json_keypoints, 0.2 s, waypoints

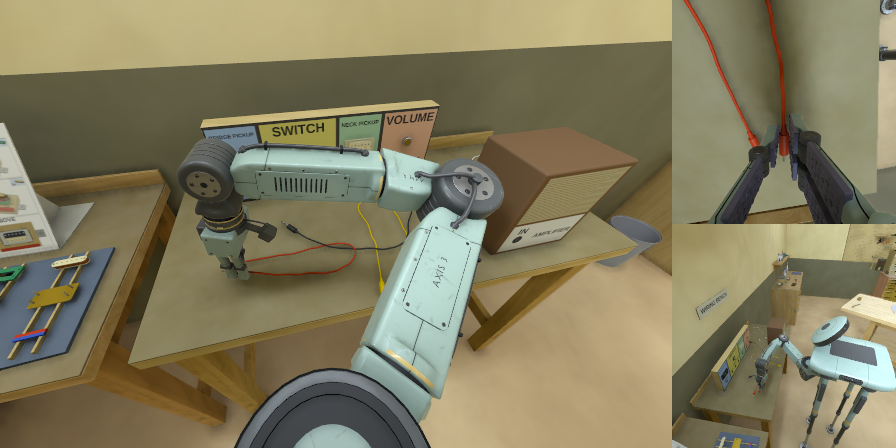R 546 195 52, 2 12 -99, -100 8 -1, 11. Base. Head -2 45. Camera 238 -3 484, 71 -2 -70, -3 -100 0
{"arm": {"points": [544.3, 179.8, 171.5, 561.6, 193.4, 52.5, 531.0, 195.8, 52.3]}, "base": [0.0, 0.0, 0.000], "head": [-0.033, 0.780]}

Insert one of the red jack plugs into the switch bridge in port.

{"arm": {"points": [547.2, 160.7, 210.6, 574.7, 175.3, 94.3, 555.5, 180.2, 92.1]}, "head": [-0.032, 0.779]}
